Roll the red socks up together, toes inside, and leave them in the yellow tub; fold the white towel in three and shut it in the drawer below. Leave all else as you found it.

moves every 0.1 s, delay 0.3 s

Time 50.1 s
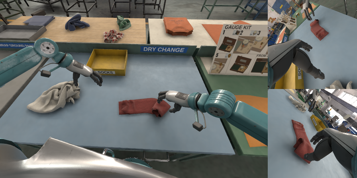C553 R535613313485598514427480566052t515513625i521580626m504580626e615571244 L438604338492600499401492486096t515512623i521394624m504394625e377557280 E515553

R504523501502502502500
R502522501502501502500
R501518501
R500512501
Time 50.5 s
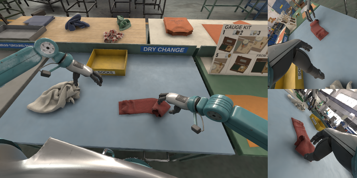C553 R536618314483597516429476567052t515513625i521580626m504580626e615573242 L438604338492600499401492486096t515512623i521394624m504394625e377557280 E515553

R500507500
R500503500
hold
hold
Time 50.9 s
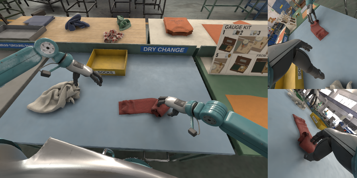C553 R536625314481597518430474566052t515513625i521581626m504580626e614575240 L438604338492600499401492486096t515512623i521394624m504394625e377557280 E515553

R500500501t500503500i500499500m500498500
R499500502t500507500i500495500m500494500
R498501503
R497501503t500505500i500495500m500494500
R497500502t500504500i500494500m500494500
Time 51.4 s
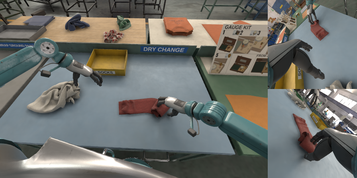C553 R536625314482597518430474566050t515515625i521580626m504579626e613576240 L438604338492600499401492486096t515512623i521394624m504394625e377557280 E515553

R497500502t500504500i500494500m500494500
R498501502t500504500i500494500m500494500
R498501503t500505500i500493500m500494500
R498501502t500505500i500493500m500494500
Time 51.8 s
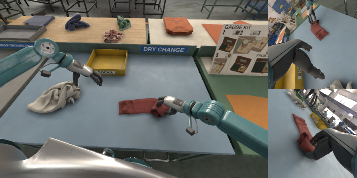C553 R535626315482597518430474566036t515521625i521573626m504572626e612576241 L438604338492600499401492486096t515512623i521394624m504394625e377557280 E515553

R498501502t500505499i500493499m500494499
R498501502t500506499i500493499m500493499
R497501503t500505500i500493500m500494500
R497502503i500495500m500495500
